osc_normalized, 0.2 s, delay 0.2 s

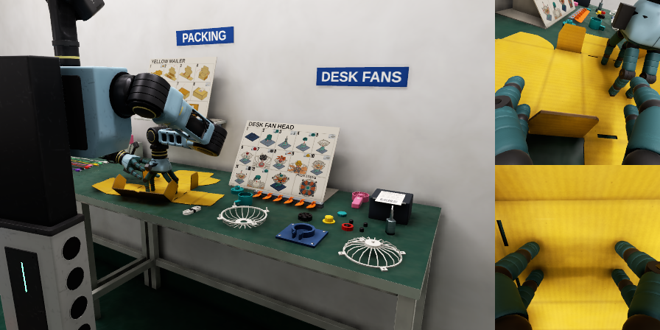R 423 -24 16, 0 0 -100, 0 100 0, 82, tips 19 -49 131, 19 49 131, -19 50 131, -19 -50 131. L 521 91 56, -6 -94 -34, -98 -1 20, 112, tips 19 66 131, 19 -66 131, -19 -66 131, -19 66 131. Base. Camera -736 -784 455, 92 32 -24, 33 -94 0

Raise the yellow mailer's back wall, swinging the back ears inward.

[0.000, 0.000, 0.000, 0.000, 0.000, 0.000, -0.51, 0.000, 0.000, 0.000, 0.000, 0.000, 0.000, 0.000, 0.000, 0.000, 0.000, 0.000, 0.000, -0.097, 0.004, 0.091, -0.055, -0.002, 0.011, -1.00, 0.000, 0.000, 0.000, 0.000, 0.000, 0.000, 0.000, 0.006, 0.007, 0.000, 0.000, 0.000, 0.000, 0.000, 0.000]
